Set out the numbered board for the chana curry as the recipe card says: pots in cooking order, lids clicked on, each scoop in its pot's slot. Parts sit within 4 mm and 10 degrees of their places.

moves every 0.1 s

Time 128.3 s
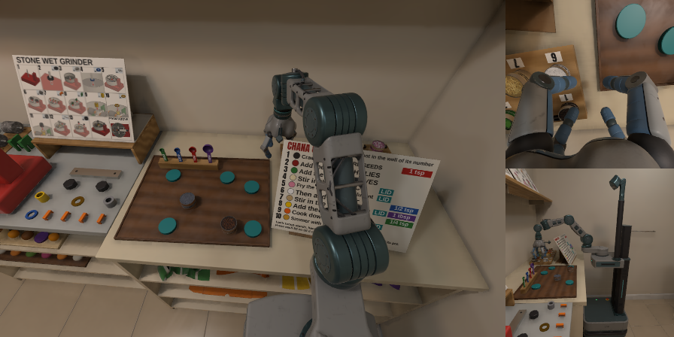C548 R524653411500600500440500580068t500456657i544500657m500544658r457500658e540569343 E505548

R446500482500498500500
R448499477500497500500
R450500472500497500500
R452500467
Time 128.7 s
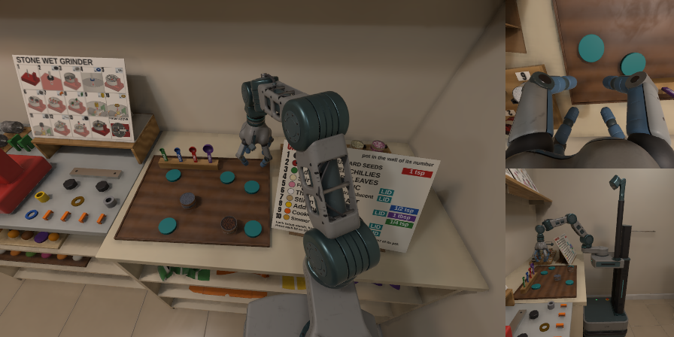C548 R500653400500600500437500578068t500456657i544500657m500544658r457500658e529566338 E505548

R455500464500498500500
R456499463500497500500
R455500463
R455500463499498501500
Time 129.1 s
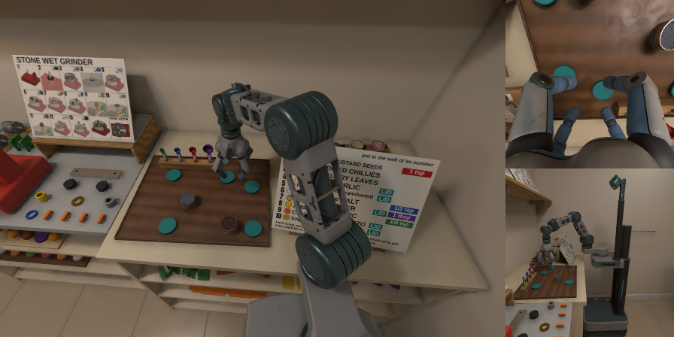C548 R484653386500600501435500576068t500456657i544500657m500544658r457500658e521562329 E505548

R456500464499498501500
R456499464499497500500
R455500463
R455500463500498500500
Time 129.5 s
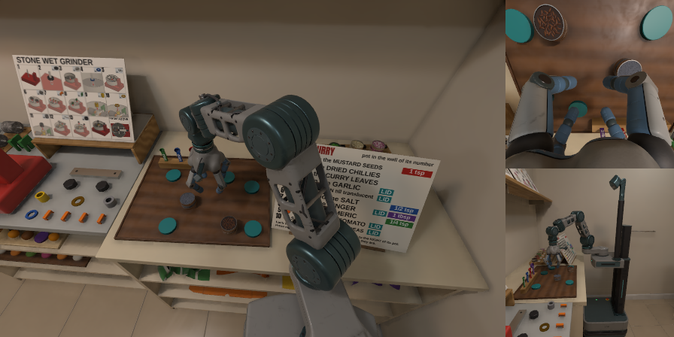C548 R463653369500600500433500574068t500456657i544500657m500544658r457500658e512560323 E505548

R456500463500498500500
R456499463500497500500
R456500463
R456500463499498500500
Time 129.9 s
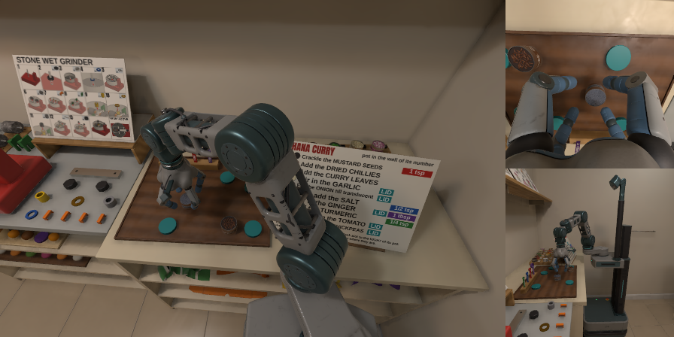C548 R445653354500600500430500572068t500456657i544500657m500544658r457500658e502561317 E505548

R458504465499498500500
R461512468500498501500
R470520476
R485524487500499501500
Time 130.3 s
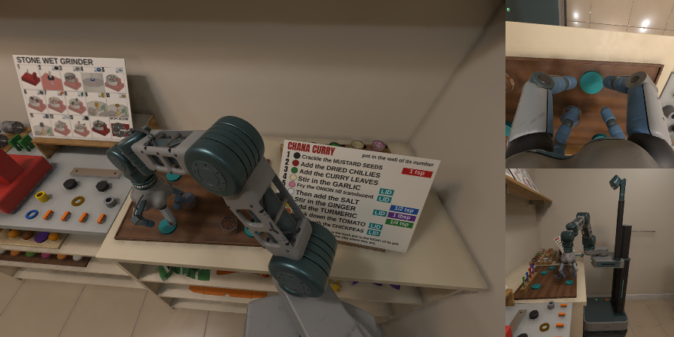C548 R430659342500600500429500570068t500456657i544500657m500544658r457500658e490564312 E505548

R496519496
R500510500
hold
hold
hold
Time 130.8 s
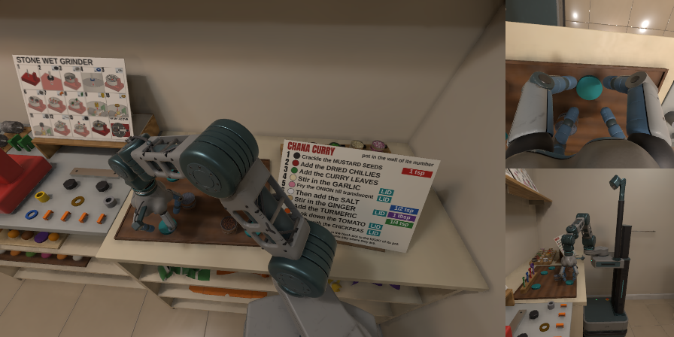C548 R430663341500600500428500570068t500456657i544500657m500544658r457500658e488565313 E505548

R501511500m500499499r502500499
R502521500t500504499i494500499m500493498r507500498
R502523500t500500501i500500501m500499500r501500500
R501517500t500504499i494500499m500493499r506500499
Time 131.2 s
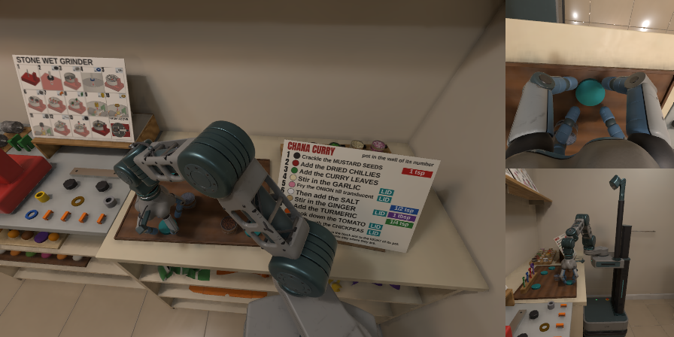C548 R430669341500600500428500570062t500458657i541500657m500540656r460500657e486567314 E505548

R500509499t500499501i501500501m500503501r497500501
Rt500499500
Rm500504501
R500500500
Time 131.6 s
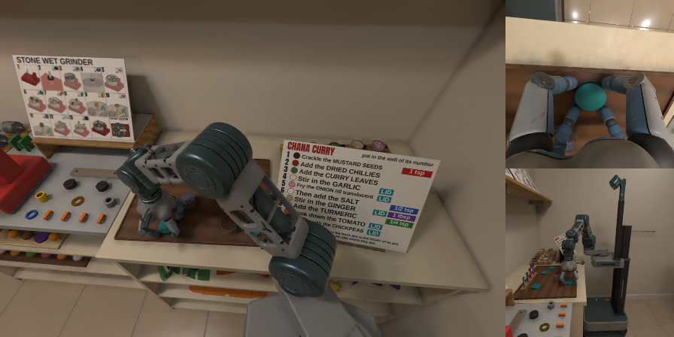C548 R430671341500600500428500570066t500457657i542500658m500542658r459500657e486568314 E505548

Ri501500500r498500500
Rt500512500i488500500m500488500r511500500
hold
R500494500t500508500i492500500m500492500r508500500
R500484500t500501499i496500498m500496498r504500498
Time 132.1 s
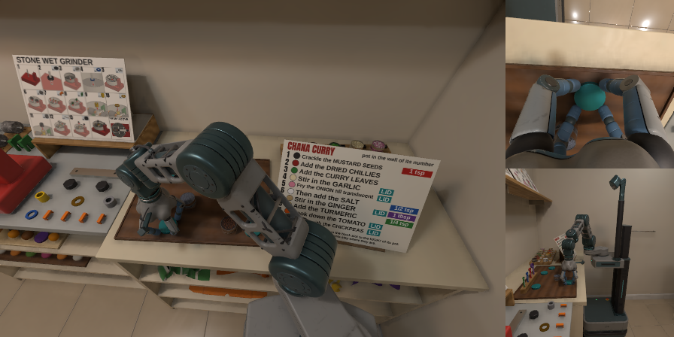C548 R430670341500600500428500570053t500464658i536500659m500537659r464500658e486568314 E505548

R503471504t500504497i491500495m500490495r509500496
R509459509500501499500t500507496i487500494m500487494r512500495
R519460518500503499500t500507497m500488496
R529470527500503500500i489500496
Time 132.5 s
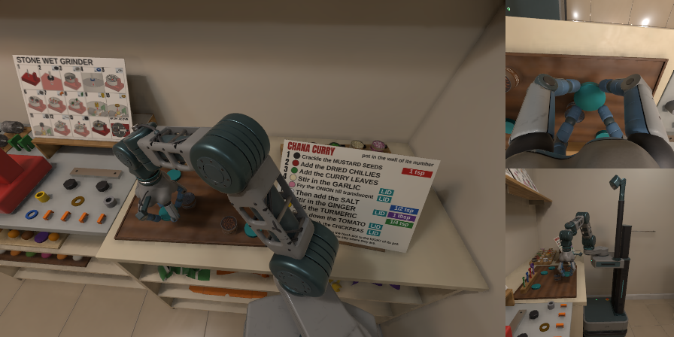C548 R434656345500600500430500571052t500465657i535500657m500536657r464500657e492563313 E505548

R537482535500503500500
R540492539499503499500
R541498539499503499500
R541500539500503500500
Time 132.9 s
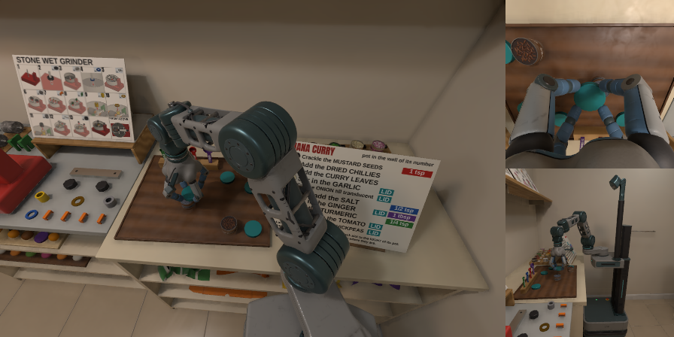C548 R452652362500600499433500574052t500465657i535500657m500536657r464500657e503561319 E505548

R541500539501504500500
R541500539500504500500
R540500539500504499500
R541500540500503499500
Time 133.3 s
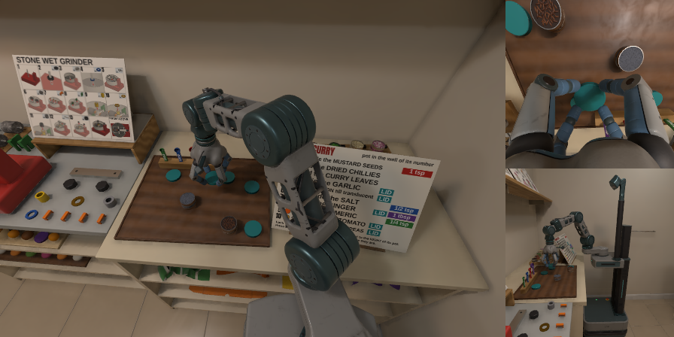C548 R468652378500600499437501578052t500465657i535500657m500536657r464500657e511562326 E505548

R540500539501503500500
R540500539501504500500
R541500539500504500500
R542500538500504500500
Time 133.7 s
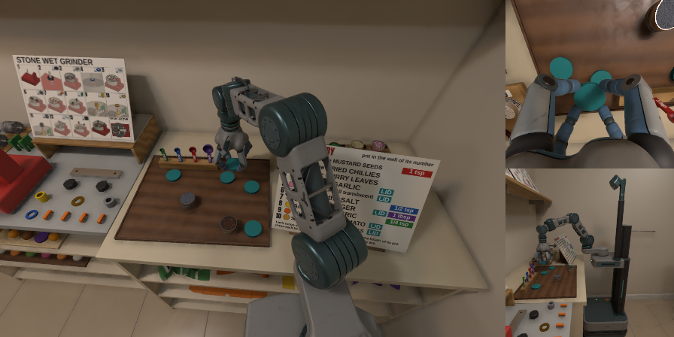C548 R485652395500600499441501581052t500465657i535500657m500536657r464500657e518565334 E505548

R543500536501504500500
R545500532501504500500
R548500527500503500500
R551500522500503500500
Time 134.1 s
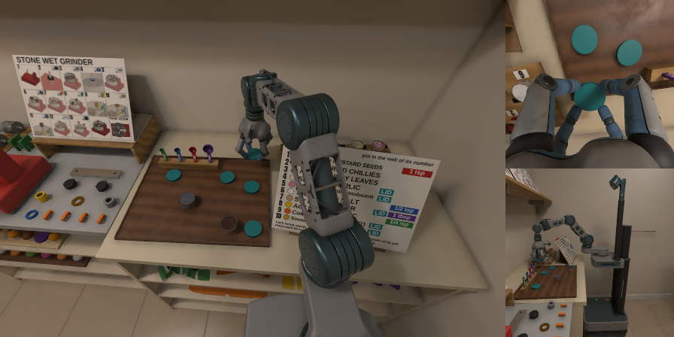C548 R504652408500600499445501583052t500465656i535500657m500536657r464500657e526569341 E505548

R554500517501504500500
R555500511501504500500
R555500505500504500500e532498500
R556500500500504499500e533496497
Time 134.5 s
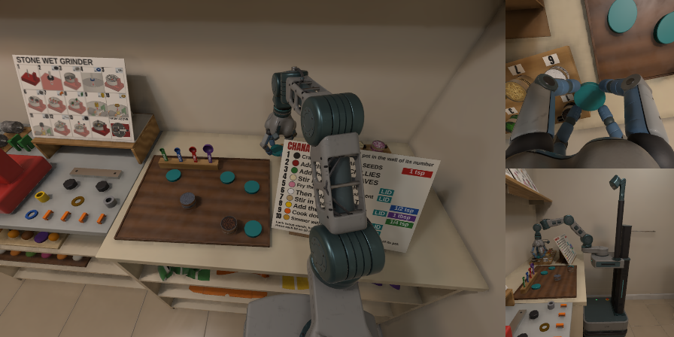C548 R527652412500600500450500587052t500465656i535500657m500536657r464500657e539569343 E505548

R556499496500503499500e531494494
R555499494500503500500
R555500494500504500500
R557500494500504500500
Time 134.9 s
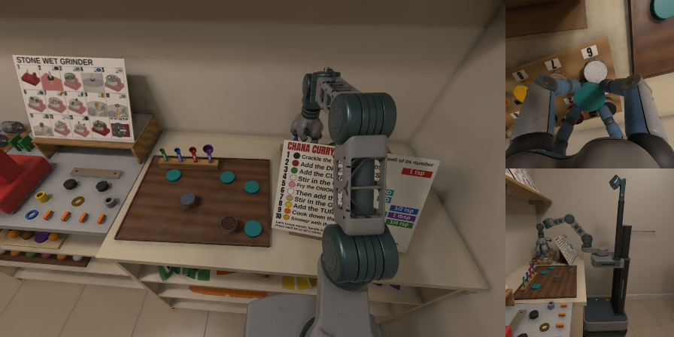C548 R547652410500600500454500589052t500465656i535500657m500536657r464500657e551567341 E505548

R556499493500504500500
R555500493500503500500
R556500493500503499500
R556500493500503499500
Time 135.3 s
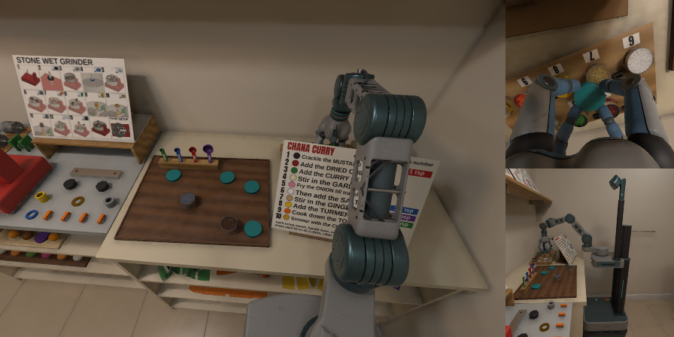C548 R574652407500600500458500591052t500465656i535500657m500536657r464500657e563566338 E505548

R556500493500503500500
R556500494500503500500
R555500494500503500500
R553499494500503500500
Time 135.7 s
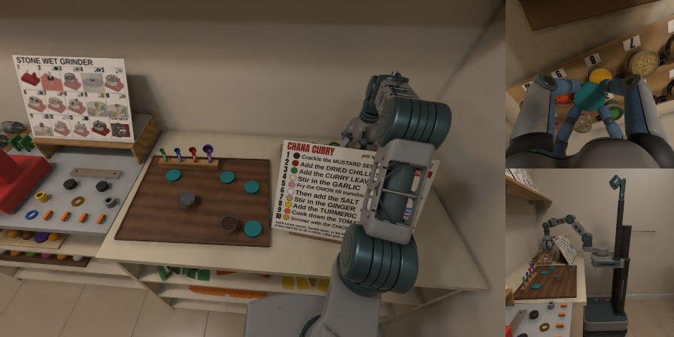C548 R597652404500600500462500593052t500465656i535500657m500536657r464500657e575568337 E505548

R546500494
R535502496500502499500
R521502498
R508501499
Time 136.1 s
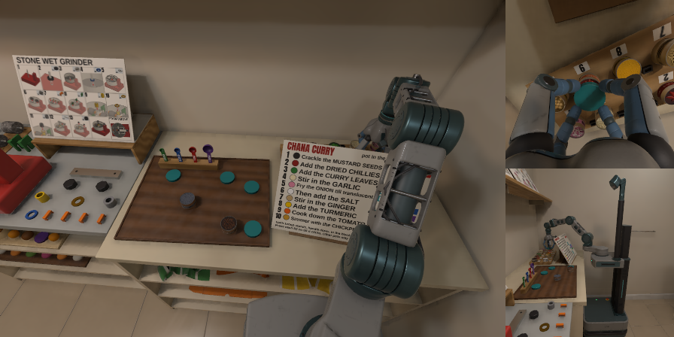C548 R609652403500600500464500593052t500465656i535500657m500536657r464500657e582571338 E505548

Rt500505499i489500497m500488496r512500496
hold
hold
R498504498504500498500
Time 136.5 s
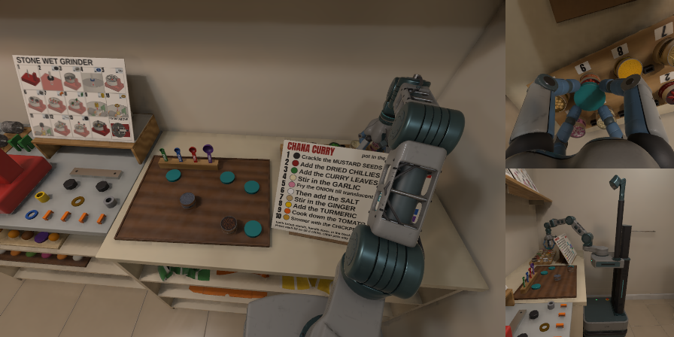C548 R610653403501600500464500593052t500464657i535500657m500536657r464500657e582571337 E505548

R497508495509500496500
R496509493511500495500
R497507495511500496500
R499506498507500497500
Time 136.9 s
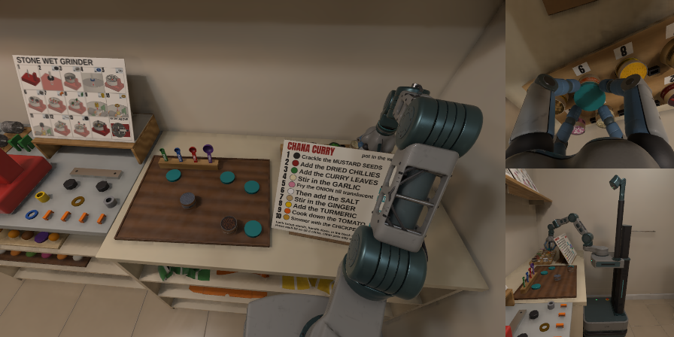C548 R609656401507599515464488593052t500464657i535500657m500536657r464500657e580564330 E505548

R500505500
R500503502
R501502503
R501501503
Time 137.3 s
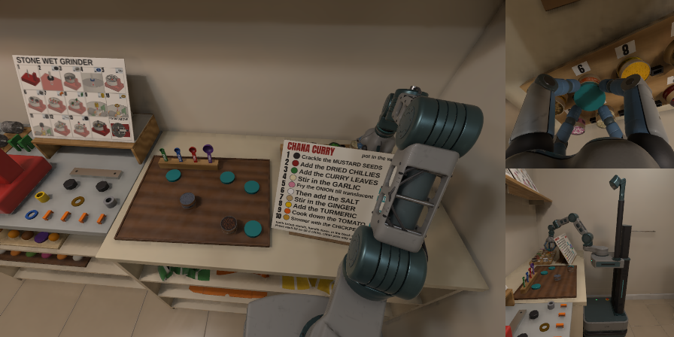C548 R609657402508598516464488592052t500464657i535500657m500536657r464500657e580564330 E505548

R501500503
R501500503499500501500
R501501502497500502500
R501503502494500503500
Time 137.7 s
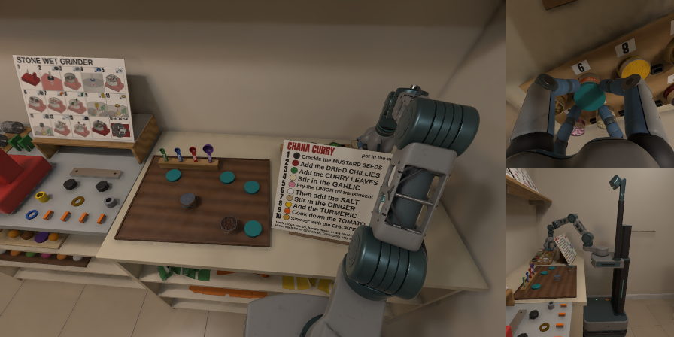C548 R609658403506599513464490593052t500464657i535500657m500536657r464500657e581565332 E505548

R501504502492500503500
R501504502491500504500
R501503502492500504500
R501503501495500503500
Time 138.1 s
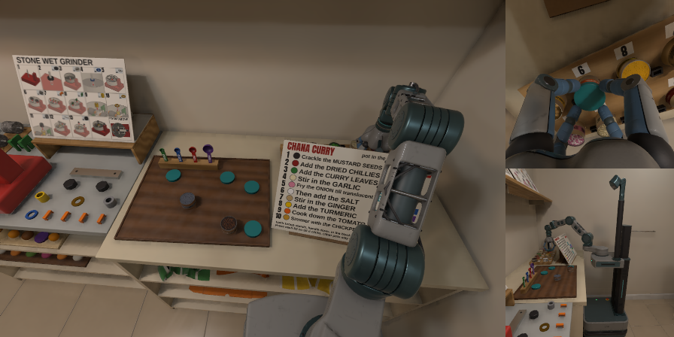C548 R609659403501600502464499593052t500464657i535500657m500536657r464500657e583572338 E505548

R500503500498500501500
hold
hold
R500503500t500507498i487499496m500486496r514499495
R500505500t500512496i479499492m500479492r521499491
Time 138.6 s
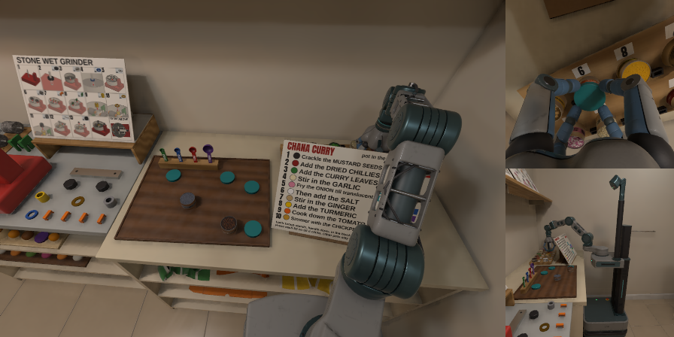C548 R609660403500600500464500593052t500465657i535500657m500535657r465500657e583573339 E505548

R499507500t500513496i478499492r522499491
R499508500i478499492m500478492r522499491
R500508500i479499492r522499491
Ri479499492r522499491
R500504501i479499492r522499491
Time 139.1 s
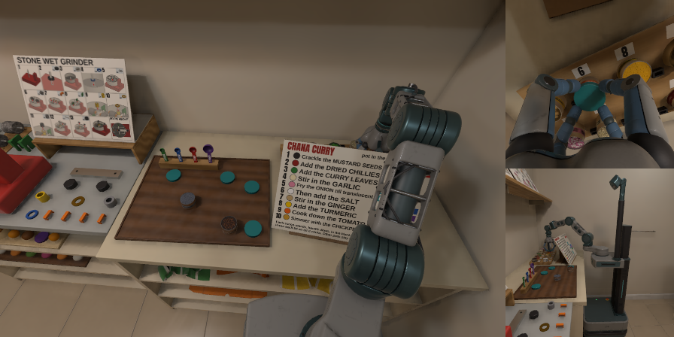C548 R610660403500600500464500593051t500465657i535500657m500535657r465500656e584573340 E505548

R500501501
R499497501
R499494500
R500494500
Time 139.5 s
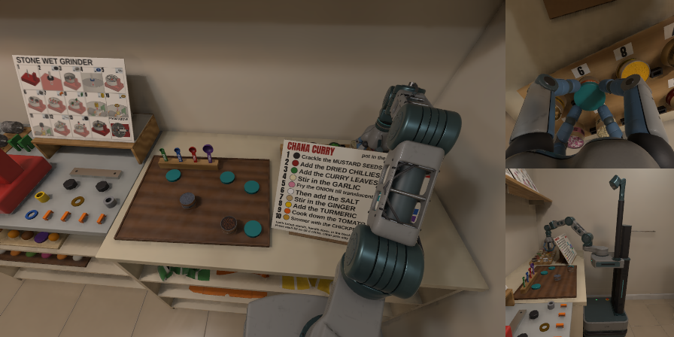C548 R609659403500600500464500593051t500465657i535500657m500535657r465500657e583573339 E505548

hold
hold
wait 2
R500501500
R500503500
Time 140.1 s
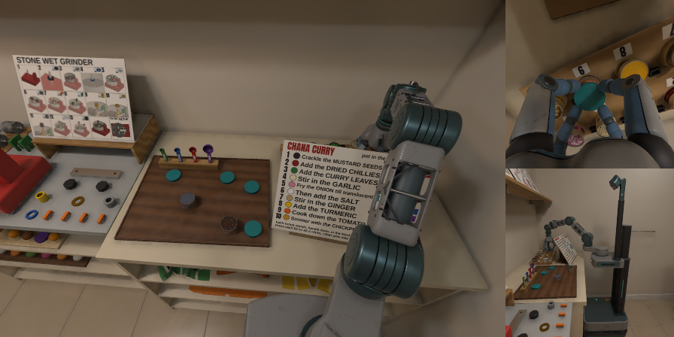C548 R609658403500600500464500593051t500465657i535500657m500535657r465500657e583573339 E505548

R500505500
R500505500i479499492m500478491r522499491
Ri479499492r522499491
Ri479499492r522499491
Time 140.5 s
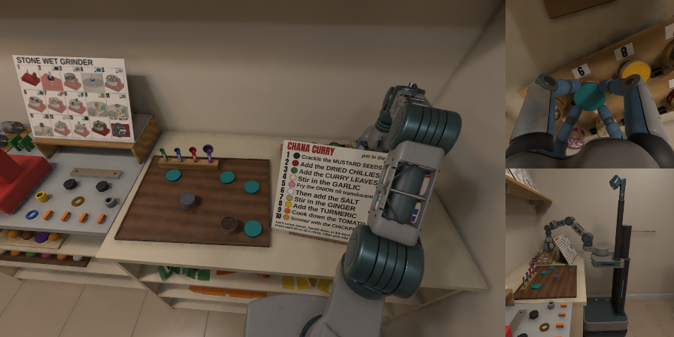C548 R609660403500600500464500593052t500464657i536500657m500536657r464500657e583573339 E505548

Ri479499492r522499491
Ri479499492r522499491
Ri479499492r522499491
Rt500506498i489499496m500489496r511499496
Rt500501500i499500500m500501500r499500500
Rt500498500i502500500m500502500r498500500
Rt500496500i504500500m500504500r496500500
Rt500490500i510500500m500509500r491500500
Rt500490500i511500500m500510500r490500500
Rt500494500i507500500m500507500r494500500
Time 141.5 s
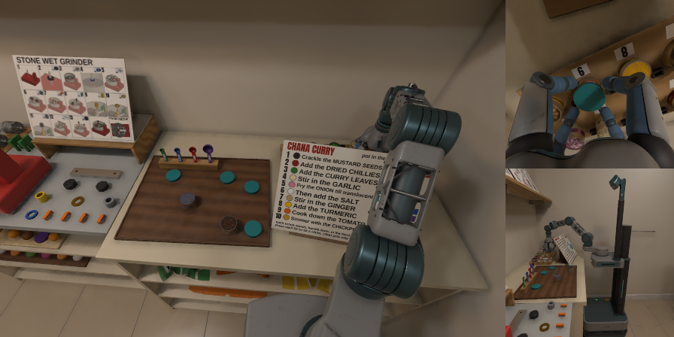C548 R609660403500600500464500593065t500457657i542500657m500542657r458500657e583573339 E505548

hold
R498493501
R496482501500499500500
R484479504500496500500
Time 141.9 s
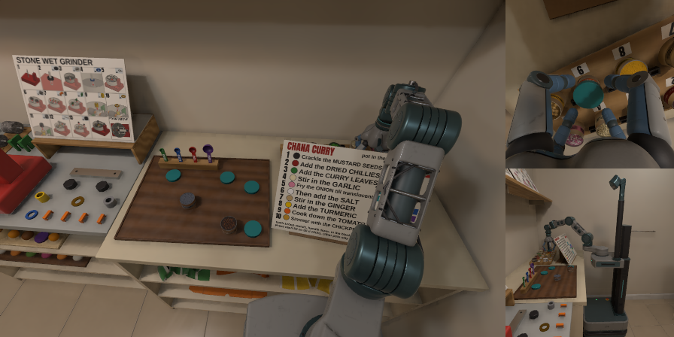C548 R608657403500600500464500593074t500453657i547500657m500547657r454500657e582572338 E505548

R465486509500493500500
R450494514499491500500
R445499515499491500500
R446500514500490500500
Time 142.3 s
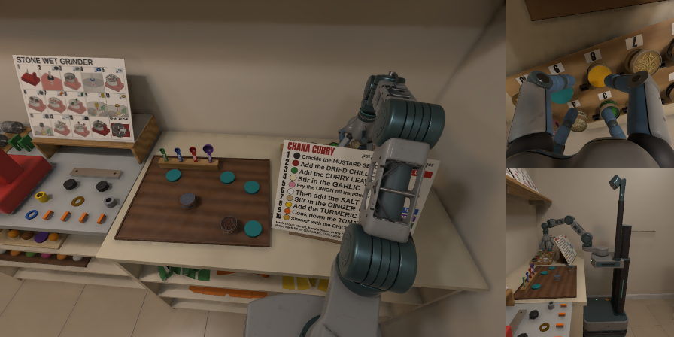C548 R591653408500600500454500589074t500453657i547500657m500547657r454500657e573570340 E505548

R446500514500489500500
R445500514500489500500
R445500514500488500500
R445500512500488500500
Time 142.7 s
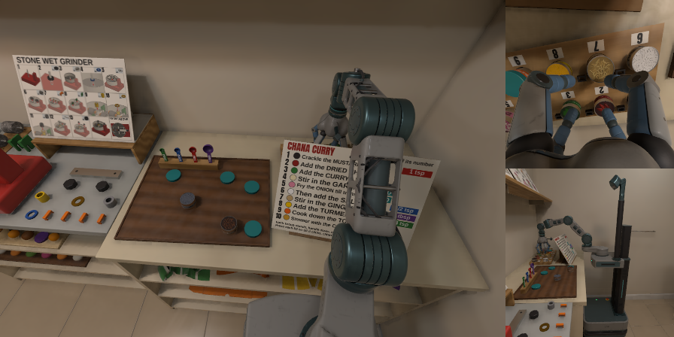C548 R568653414500600500440501580074t500453657i547500657m500547657r454500657e562571344 E505548

R445500510500488501500
R444500507500488501500
R444500502500488500500
R444500498501487500500
